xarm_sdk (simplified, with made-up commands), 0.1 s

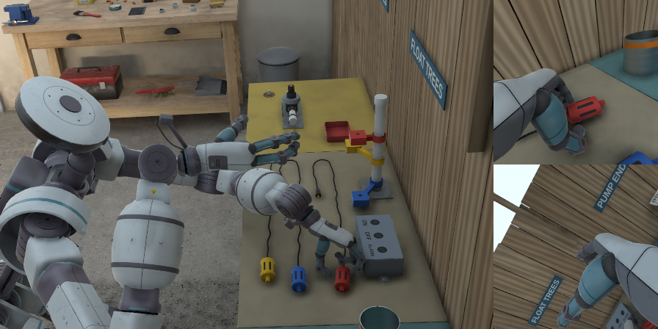R 664 -254 584, 70 72 3, 72 -69 -6, 119, tips 21 -14 152, 30 130 154, 6 130 155. L 865 -122 20, 7 -35 -93, -96 25 -16, 33, tips 23 -21 139, 23 -94 140, 9 -55 93. Base. Camera 597 -1404 1211, 1 85 -53, 100 -6 -7
right.set_servo_cartesian([663.8, -253.7, 583.6, -59.5, -86.3, -74.6])
right.set_gripper_position(850)
right.move_thumb(21.3, -13.5, 151.9)
right.move_index(30.0, 129.6, 153.6)
right.move_middle(5.7, 130.2, 154.5)
left.set_servo_cartesian([864.8, -121.8, 20.1, -170.0, -18.8, -107.7])
left.set_gripper_position(237)
left.move_thumb(23.4, -20.8, 138.5)
left.move_index(23.5, -94.1, 140.1)
left.move_middle(8.5, -54.6, 93.2)
base.move(0.0, 0.0, 0.0)

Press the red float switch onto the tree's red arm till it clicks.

right.set_servo_cartesian([667.4, -254.6, 581.7, -61.5, -86.2, -72.7])
left.set_servo_cartesian([867.3, -123.6, 6.9, -172.6, -18.9, -107.1])
left.set_gripper_position(245)
left.move_thumb(23.3, -20.6, 138.5)
left.move_index(23.6, -96.9, 140.1)
left.move_middle(7.8, -54.6, 92.9)
base.move(-0.1, 0.0, 0.0)
